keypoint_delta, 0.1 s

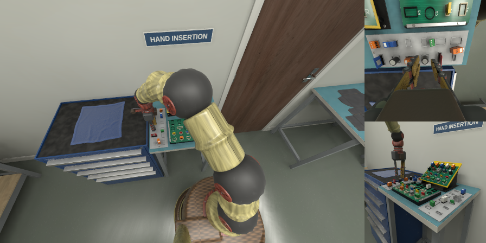R -190 759 468, 0 100 0, 14 0 -99, 34. Camera 820, 0 84 55, 100 0 0

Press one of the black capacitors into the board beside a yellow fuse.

R499515501503500478496500523
